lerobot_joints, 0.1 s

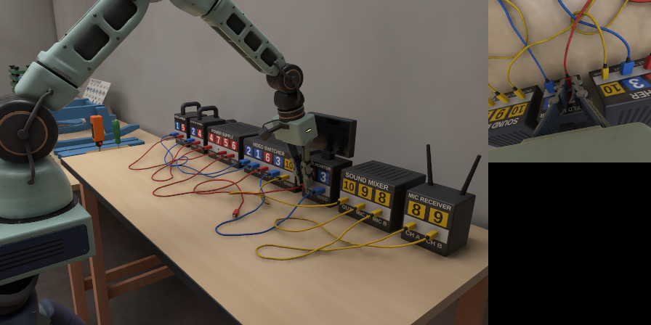R joints 6 39 -3 91 6 34 -12, 651 -81 64, 29 -1 -96, 1 100 -1, 11. Torso joints 316. Base. Camera -70 -751 415, 59 75 -30, 79 -61 0
{"j1.pos": 6.5, "j2.pos": 39.0, "j3.pos": -2.6, "j4.pos": 90.6, "j5.pos": 6.4, "j6.pos": 33.5, "j7.pos": -12.5, "grip.pos": 8, "t1.pos": 316.4, "forward.pos": 0.0, "left.pos": 0.0, "turn_left.pos": 0.0}

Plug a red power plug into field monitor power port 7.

{"j1.pos": 6.3, "j2.pos": 38.7, "j3.pos": -2.6, "j4.pos": 91.0, "j5.pos": 6.3, "j6.pos": 33.4, "j7.pos": -12.4, "grip.pos": 25, "t1.pos": 316.5, "forward.pos": -0.2, "left.pos": 0.0, "turn_left.pos": 0.0}
